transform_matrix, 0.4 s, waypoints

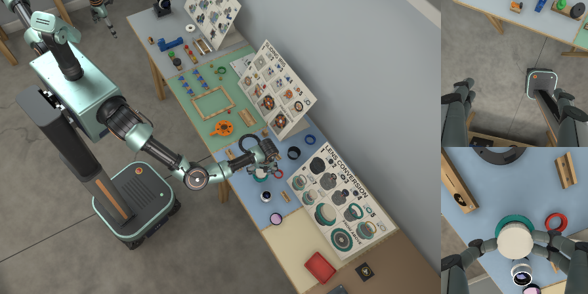R 450 -606 61, 0 0 -100, 78 -62 0, 47, tips 0 -32 131, 12 31 131, -12 31 131. L 395 422 274, 0 0 -100, 0 -100 0, 126, tips 0 75 145, 12 -74 147, -12 -74 147. Base. Camera -152 -916 1535, 34 32 -88, 71 -70 1
right matrix: 0.622 0.783 0.003 0.450 0.783 -0.622 0.005 -0.606 0.006 0.000 -1.000 0.061; gripper: 0.047; thumb: 0.000 -0.032 0.131; index: 0.012 0.031 0.131; middle: -0.012 0.031 0.131
left matrix: 1.000 0.000 -0.002 0.395 0.000 -1.000 0.000 0.422 -0.002 0.000 -1.000 0.274; gripper: 0.126; thumb: 0.000 0.075 0.145; index: 0.012 -0.074 0.147; middle: -0.012 -0.074 0.147
base: 0.000 0.000 0.000

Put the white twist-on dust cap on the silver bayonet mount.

right matrix: 0.622 0.783 0.004 0.451 0.783 -0.622 0.005 -0.606 0.006 0.000 -1.000 0.058; gripper: 0.032; thumb: 0.000 -0.019 0.125; index: 0.012 0.022 0.129; middle: -0.012 0.022 0.129
